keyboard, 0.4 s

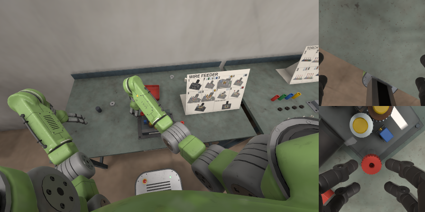R -122 702 394, 0 100 -1, -55 -1 -83, 36, tips 18 -26 146, 18 26 147, -18 26 147, -18 -25 146. L -472 627 253, 0 100 0, 80 0 61, 126, tips 18 74 147, 18 -74 147, -18 -74 147, -18 74 147. Base. Head -8 58. Camera 830, 0 85 53, 100 0 0

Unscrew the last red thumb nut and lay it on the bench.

R> d7 w7 e32
